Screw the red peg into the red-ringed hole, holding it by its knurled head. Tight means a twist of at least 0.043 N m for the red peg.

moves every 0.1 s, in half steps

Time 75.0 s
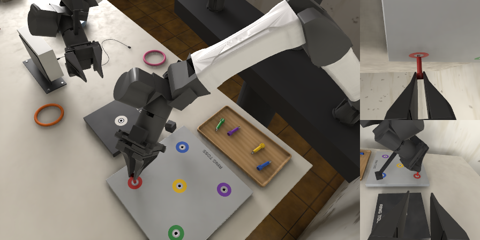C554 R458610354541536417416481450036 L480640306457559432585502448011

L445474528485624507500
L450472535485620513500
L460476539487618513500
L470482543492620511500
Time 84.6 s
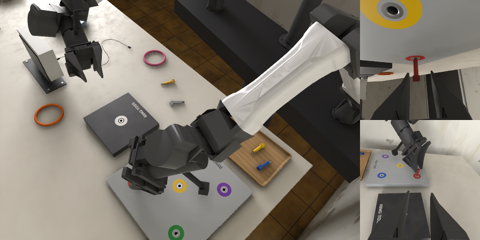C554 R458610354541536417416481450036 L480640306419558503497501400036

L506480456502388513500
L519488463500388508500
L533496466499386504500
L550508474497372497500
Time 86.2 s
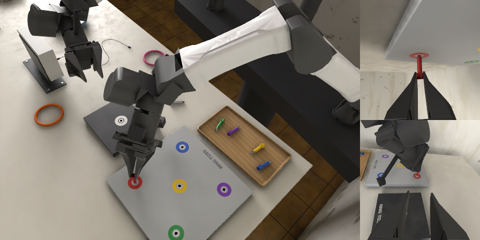C554 R458610354541536417416481450036 L481640307474559423596504471010

L453480508492584500500
L445476514490612502500
L444474521486622503500
L447472526483622509500
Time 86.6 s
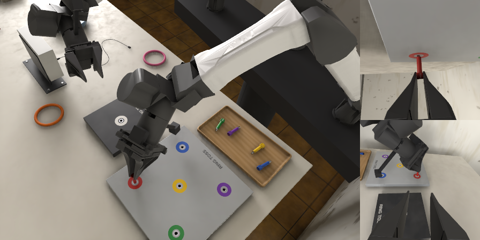C554 R458610354541536417416481450036 L480640306453559435581501442010

L450472532483620512500
L460478539487618513500
L471484541492618511500
L481490546493618510500
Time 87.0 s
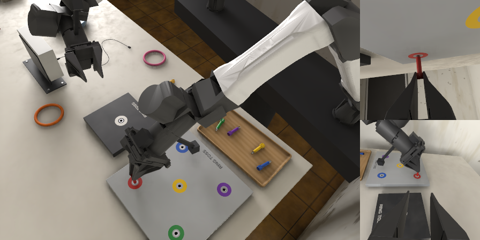C554 R458610354541536417416481450036 L479640308431558458551499414010

L494498552496622507500
L512510559504636501500
L532522562511650497500
L541524559515652493500
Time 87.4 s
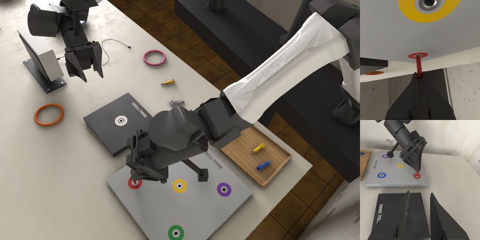C554 R458610354541536417416481450036 L479640308418557494506498400010

L545520552518638493500
L532512533513602493500
L511502511504556496526
L490490485500490500500
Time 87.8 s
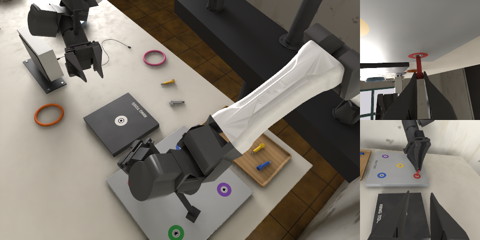C554 R459610354541536417416481450036 L480640309430557543448499415024

L473478462499432504500
L471474452500398508500
L465464444499384516500
L466458440499382521500
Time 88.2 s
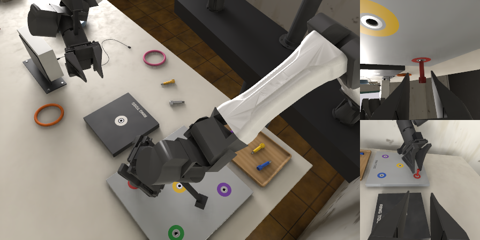C554 R458610354541536417416481450036 L481641309425561528467502406036

L478462442500384523500
L491470449500388520500
L506478456500388514500
L518488462500390508500
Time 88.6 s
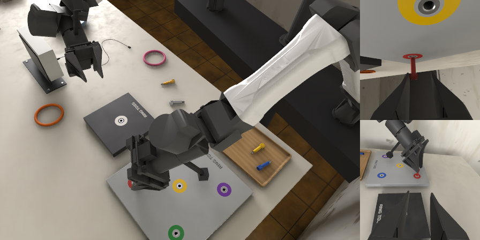C554 R458610354541536417416481450036 L480640305419557484520502402036

L531496466500386503500
L549510472499372496500
L566520483496360487500
L571524490493358485500
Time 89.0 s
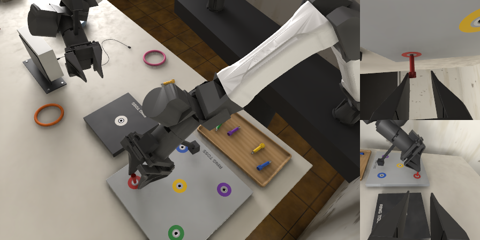C554 R458610354541536417416481450036 L481639305436557448564503424036

L569524495493368482500
L557518499494396483500
L541512501497426486464
L528512502500458489500
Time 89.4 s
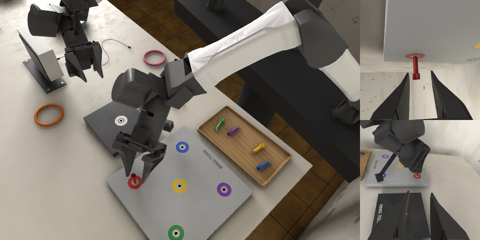C554 R458610354541536417416481450036 L482640306470558424594502465027

L514512505503482491500
L523512500498494487500
hold
hold
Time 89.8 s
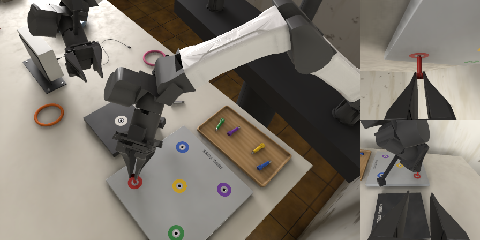C554 R458610354541536417416481450036 L481640306474558423596504471011

hold
hold
L485498504498542493500
L453484508494584500500
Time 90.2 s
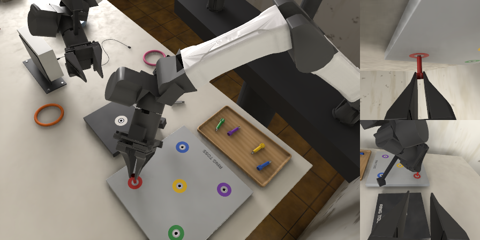C554 R458610354541536417416481450036 L481640306472558423595504468011

L447480515492612500500
L445478522487622502500
L445474528485622507500
L450474532485620510500
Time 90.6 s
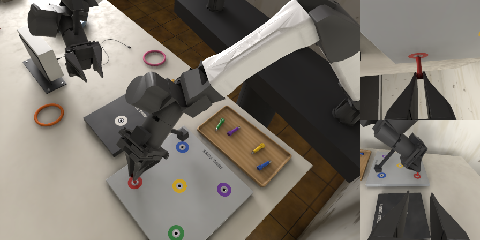C554 R458610354541536417416481450036 L480640307442559443570499428011

L458478537489620511500
L470484543492620511500
L481490548495620511500
L494496552497622509500
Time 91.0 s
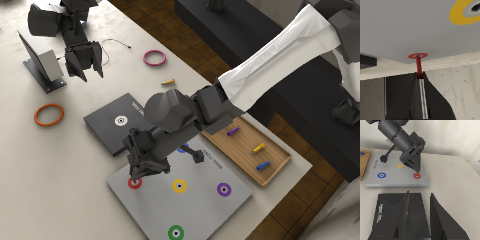C554 R458610354541536417416481450036 L479640308422557474531498405011

L515510559504636501500
L535522564513650496500
L545524560515650493500
L548520552517638491500
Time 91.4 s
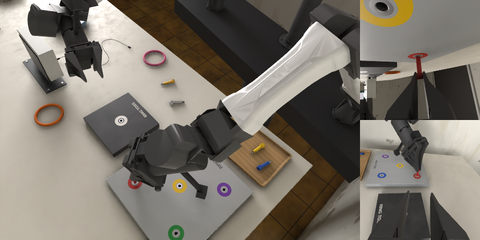C554 R458610354541536417416481450036 L479640309421557521474498404010

L533514532513602493500
L513508510506558494525
L490496485501492499500
L473482462499434504500
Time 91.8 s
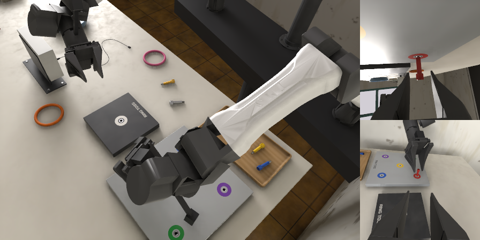C554 R459610354541536417416481450036 L480641309430558542448500414035

L472476454502400507500
L467462445500384514500
L468456441499382521500
L478460442500384523500
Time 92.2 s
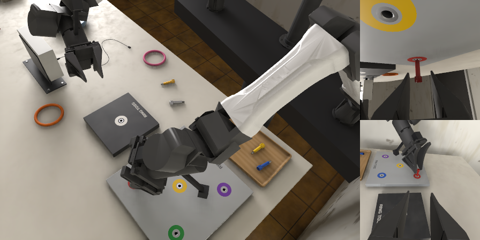C554 R458610354541536417416481450036 L480641307420559508491501400035

L491470449502388518500
L505480455500388514500
L518488462500388508500
L532498467500386503500
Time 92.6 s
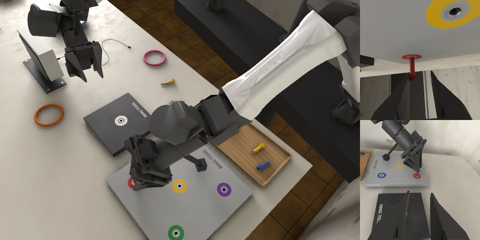C554 R458610354541536417416481450036 L480640305423557471537503407036

L549510475499372496500
L565520485496358487500
L569522492494358483500
L571524496493368482500
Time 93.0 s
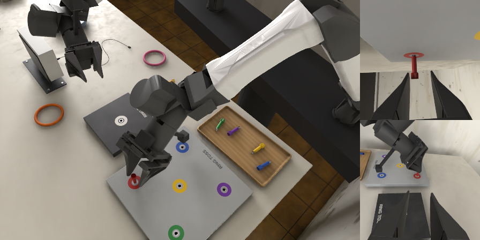C554 R459610354541536417416481450036 L481640305450558435580503441035

L561518500495396482500
L542512502497426486464
L527508501500458489500
L513508504501484493500
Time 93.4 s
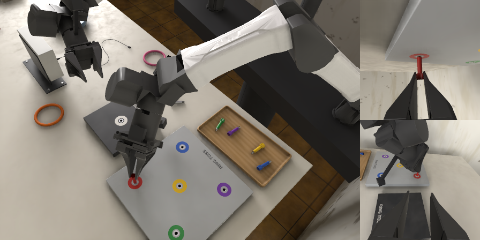C554 R458610354541536417416481450036 L481640307474558423596504471011

L520510500
hold
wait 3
L483496503497542494500
L453482508492584500500
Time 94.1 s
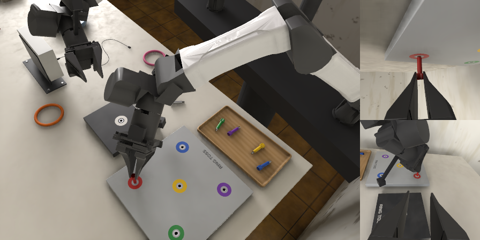C554 R458610354541536417416481450036 L481640307474558423595504470011

L444478515490612502500
L442476522486622503500
L444474526485622507500
L447472532486620512500
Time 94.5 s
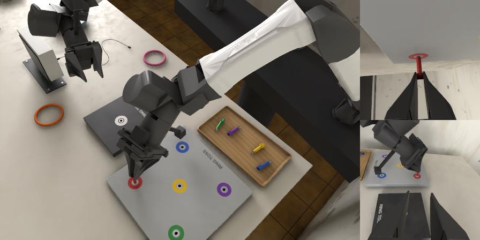C554 R458610354541536417416481450036 L480640307446559440574499433010

L455476538489620514500
L467482543493622513500
L478488548495622511500
L491496552497624509500
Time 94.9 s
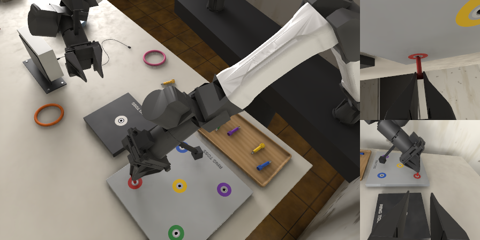C554 R458610354541536417416481450036 L479640308427558465542498409010

L511510558504638504500
L531524560513652498500
L542524557517652494500
L545520552518638493500
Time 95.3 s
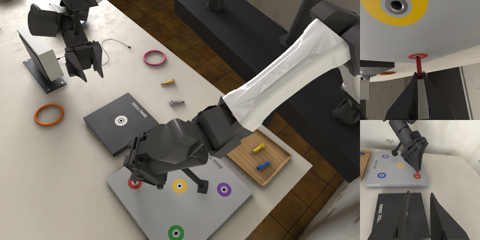C554 R458610354541536417416481450036 L479640309420558515480499402010

L530512532511600494500
L511502508504556496525
L490490482500490500500
L474478461500432506500
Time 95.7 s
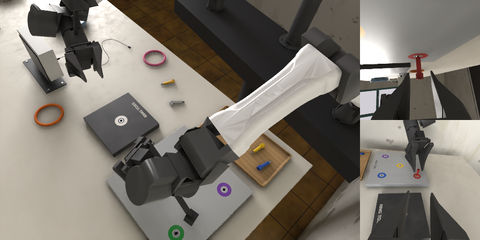C554 R459610354541536417416481450036 L480640309431558544446499416035

L472474451502398510500
L467464443499384516500
L466456440499382521500
L475458442500384523500
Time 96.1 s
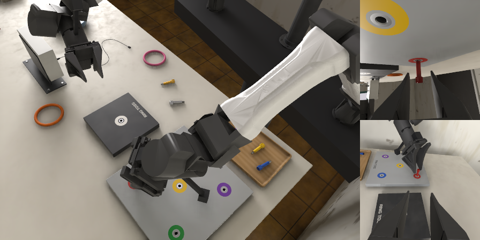C554 R458610354541536417416481450036 L480641307421560513485502401035

L491468452500386517500
L506480459502388513500
L519490463500388508500
L533498466500386503500
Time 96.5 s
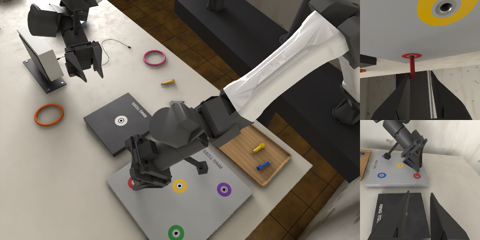C554 R458610354541536417416481450036 L480639305422557476531503405036

L549510472497372497500
L565520482494360489500
L569522489493358485500
L569524495493368482500
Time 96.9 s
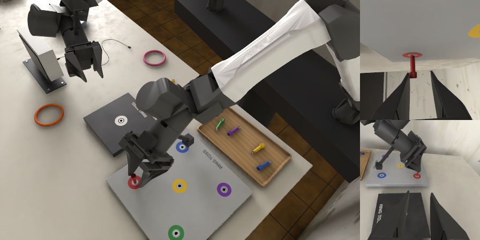C554 R459610354541536417416481450036 L482640305445557439575503434035

L558518500495396482500
L541514504498426484464
L527514504500458489500
L513512507501482493500
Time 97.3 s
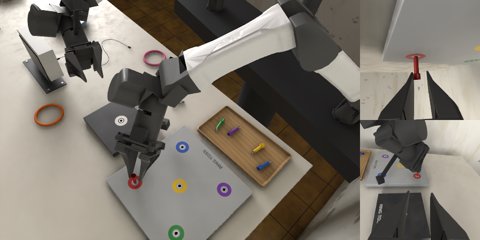C554 R458610354541536417416481450036 L481640306472558424595505469012

L521512501498494487500
hold
L521512498
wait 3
L484498502497542494500
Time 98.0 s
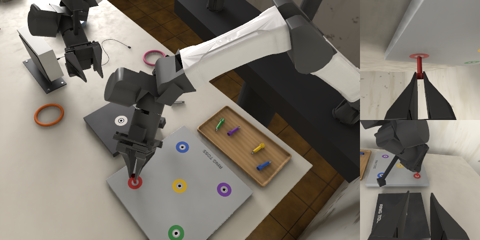C554 R459610354541536417416481450036 L481640307474558423596504471011

L455484506493582499500
L447478515490610502500
L445476522487622502500
L448476528485622507500
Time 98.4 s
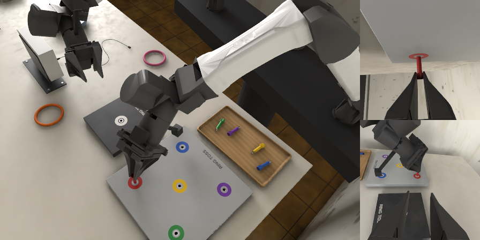C554 R458610354541536417416481450036 L480640307449559437578500437011

L451476533485620510500
L460480539489620511500
L470486543492620511500
L482492547494620509500
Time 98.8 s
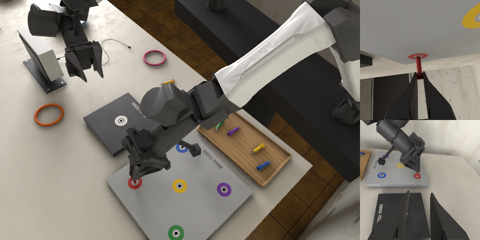C554 R458610354541536417416481450036 L479640308426558465542499409011

L494500552497624506500
L515512559504638501500
L534524563513652496500
L545524560515652493500
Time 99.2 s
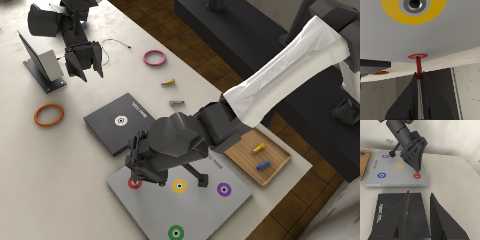C554 R458610354541536417416481450036 L479640308418557500498498400011

L546520553517640491500
L534512533513602493500
L514504511506558494525
L493492485500490500500
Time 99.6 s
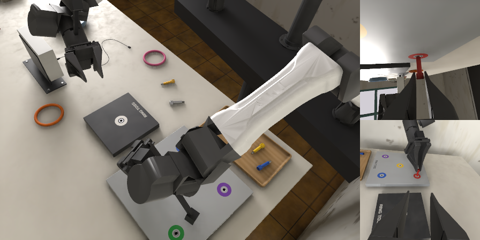C554 R459610354541536417416481450036 L480640309431558543446499416027

L475480462500432506500
L472476454500398508500
L464462443499384516500
L465456438499382521500
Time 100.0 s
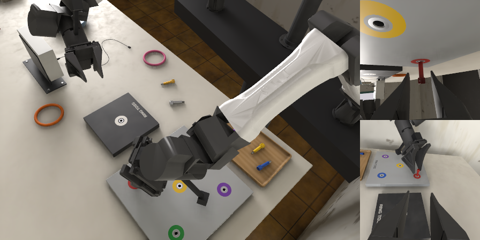C554 R458610354541536417416481450036 L481641308422560518479502402036

L475460442500386523500
L491472449502388518500
L506482456502388513500
L518490462500388508500
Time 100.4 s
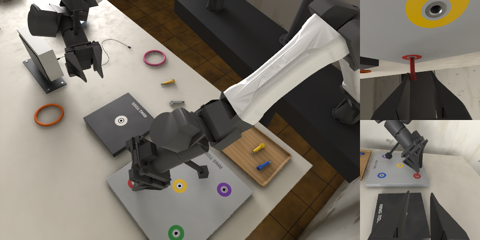C554 R458610354541536417416481450036 L480640305420557481525503403036

L531498466500386503500
L548508471496372496500
L565518482494358489500
L571520488493358485500
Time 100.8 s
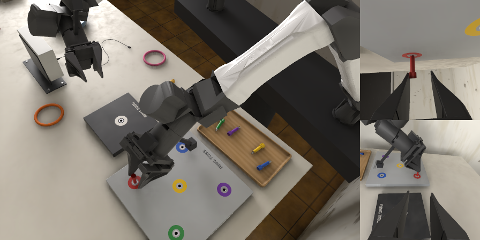C554 R458610354541536417416481450036 L481640305440557444570503429036

L572524495494368480500
L559518499495396482500
L542514502498426484464
L528512505500458489500
